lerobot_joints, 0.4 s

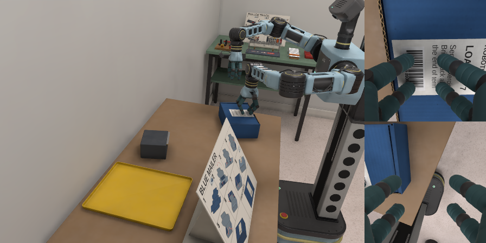R joints 109 29 -106 81 116 -81 125, 524 -98 201, -4 17 -98, 21 -96 -18, 50, tips 19 -33 131, 19 33 131, -19 34 131, -19 -33 131. L joints 92 33 -100 104 -92 81 84, 448 89 92, 3 1 -100, 98 21 4, 23, tips 19 20 131, 19 -19 131, -19 -20 131, -19 20 131. Torso joints 664. Base. Camera 577 1514 795, 12 -86 -49, -99 -16 4
{"right_j1.pos": 109.1, "right_j2.pos": 29.3, "right_j3.pos": -105.8, "right_j4.pos": 80.9, "right_j5.pos": 115.6, "right_j6.pos": -80.9, "right_j7.pos": 125.4, "right_grip.pos": 45, "right_thumb_x.pos": 18.8, "right_thumb_y.pos": -32.8, "right_thumb_z.pos": 131.2, "right_index_x.pos": 18.6, "right_index_y.pos": 33.4, "right_index_z.pos": 131.3, "right_middle_x.pos": -18.6, "right_middle_y.pos": 33.6, "right_middle_z.pos": 131.1, "right_ring_x.pos": -18.6, "right_ring_y.pos": -33.0, "right_ring_z.pos": 131.2, "left_j1.pos": 92.5, "left_j2.pos": 33.2, "left_j3.pos": -99.5, "left_j4.pos": 104.4, "left_j5.pos": -92.1, "left_j6.pos": 81.3, "left_j7.pos": 83.6, "left_grip.pos": 21, "left_thumb_x.pos": 18.8, "left_thumb_y.pos": 20.1, "left_thumb_z.pos": 130.7, "left_index_x.pos": 18.6, "left_index_y.pos": -19.3, "left_index_z.pos": 130.7, "left_middle_x.pos": -18.6, "left_middle_y.pos": -19.6, "left_middle_z.pos": 130.7, "left_ring_x.pos": -18.6, "left_ring_y.pos": 20.3, "left_ring_z.pos": 130.7, "t1.pos": 663.7, "forward.pos": 0.0, "left.pos": 0.0, "turn_left.pos": 0.0}

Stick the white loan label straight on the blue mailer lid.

{"right_j1.pos": 109.2, "right_j2.pos": 29.4, "right_j3.pos": -105.7, "right_j4.pos": 81.1, "right_j5.pos": 115.6, "right_j6.pos": -80.9, "right_j7.pos": 125.5, "right_grip.pos": 45, "right_thumb_x.pos": 18.8, "right_thumb_y.pos": -32.9, "right_thumb_z.pos": 131.2, "right_index_x.pos": 18.6, "right_index_y.pos": 33.4, "right_index_z.pos": 131.1, "right_middle_x.pos": -18.6, "right_middle_y.pos": 34.1, "right_middle_z.pos": 131.1, "right_ring_x.pos": -18.6, "right_ring_y.pos": -32.6, "right_ring_z.pos": 131.0, "left_j1.pos": 94.2, "left_j2.pos": 34.7, "left_j3.pos": -98.4, "left_j4.pos": 106.5, "left_j5.pos": -90.9, "left_j6.pos": 83.1, "left_j7.pos": 84.1, "left_grip.pos": 28, "left_thumb_x.pos": 18.8, "left_thumb_y.pos": 26.9, "left_thumb_z.pos": 131.2, "left_index_x.pos": 18.6, "left_index_y.pos": -28.5, "left_index_z.pos": 131.8, "left_middle_x.pos": -18.6, "left_middle_y.pos": -27.7, "left_middle_z.pos": 131.8, "left_ring_x.pos": -18.6, "left_ring_y.pos": 26.2, "left_ring_z.pos": 130.7, "t1.pos": 663.3, "forward.pos": 0.0, "left.pos": 0.0, "turn_left.pos": 0.0}
